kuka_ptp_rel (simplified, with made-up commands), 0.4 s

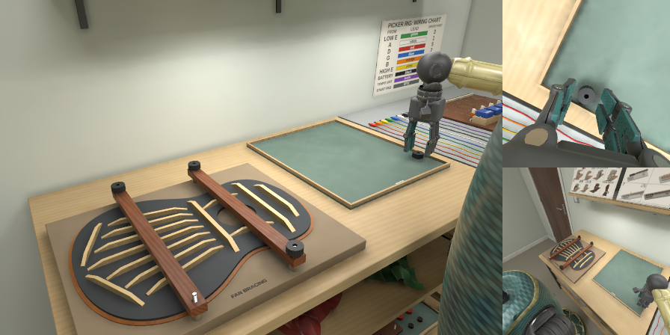R joints 149 97 39 128 -90 -100 -61, 488 -508 43, -1 0 -100, 100 8 -1, 47. Torso joints 495. Base. Camera 63 554 501, 66 -60 -45, -68 -73 -2

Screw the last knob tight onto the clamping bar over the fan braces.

PTP_REL {A1 -0.48, A2 0.29, A3 -0.47, A4 0.10, A5 -0.74, A6 0.64, A7 -0.12}
